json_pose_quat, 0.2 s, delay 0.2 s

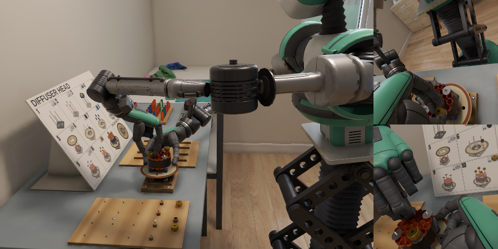R 527 91 878, 2 86 -50, 100 -2 1, 47, tips 17 5 125, 15 89 126, 6 44 74, -10 40 66, -21 39 59. L 547 134 929, 0 -1 -100, 82 58 0, 8, tips 15 -35 124, 24 -58 125, 6 -57 124, -10 -43 56, -22 -41 51. Base. Camera 375 927 1296, 8 -94 -34, -100 -8 -2
{"right": {"position": [0.527, 0.091, 0.878], "rotation": [0.344, -0.616, -0.611, -0.359], "gripper": 0.047, "thumb": [0.017, 0.005, 0.125], "index": [0.015, 0.089, 0.126], "middle": [0.006, 0.044, 0.074], "ring": [-0.010, 0.040, 0.066], "little": [-0.021, 0.039, 0.059]}, "left": {"position": [0.547, 0.134, 0.929], "rotation": [0.003, 0.460, 0.888, -0.002], "gripper": 0.008, "thumb": [0.015, -0.035, 0.124], "index": [0.024, -0.058, 0.125], "middle": [0.006, -0.057, 0.124], "ring": [-0.010, -0.043, 0.056], "little": [-0.022, -0.041, 0.051]}, "base": [0.000, 0.000, 0.000]}

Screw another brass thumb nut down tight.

{"right": {"position": [0.526, 0.091, 0.874], "rotation": [0.345, -0.618, -0.611, -0.355], "thumb": [0.016, 0.005, 0.124], "index": [0.014, 0.088, 0.126]}, "left": {"position": [0.547, 0.135, 0.928], "rotation": [-0.002, 0.298, 0.954, 0.003], "gripper": 0.012, "thumb": [0.016, -0.033, 0.124], "index": [0.024, -0.061, 0.125], "middle": [0.006, -0.060, 0.124], "little": [-0.021, -0.041, 0.051]}}
